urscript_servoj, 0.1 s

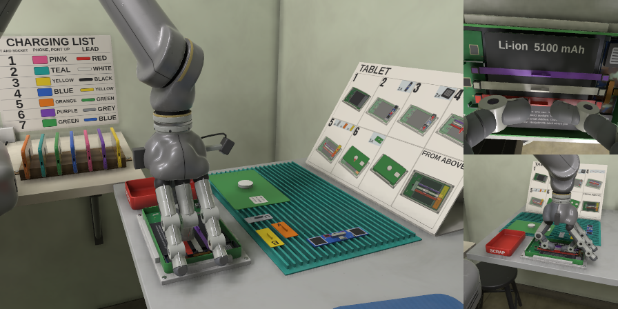R joints -12 31 -62 124 24 55 11, 385 -280 826, 0 0 -100, -17 -99 0, 19, tips 0 -22 158, 30 122 159, 0 20 160, -30 122 159. Torso joints 638. Camera 146 -830 1152, 51 81 -31, 85 -53 0
servoj([-0.2167, 0.5399, -1.0892, 2.1649, 0.4156, 0.9628, 0.1855])
rq_move(223)
set_thumb([0.000, -0.022, 0.158])
set_index([0.030, 0.122, 0.159])
set_middle([0.000, 0.020, 0.160])
set_ring([-0.030, 0.122, 0.159])
set_torso([0.638])

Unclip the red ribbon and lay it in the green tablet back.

rq_move(239)
set_thumb([0.000, -0.018, 0.158])
set_index([0.030, 0.124, 0.157])
set_middle([0.000, 0.016, 0.160])
set_ring([-0.030, 0.124, 0.157])
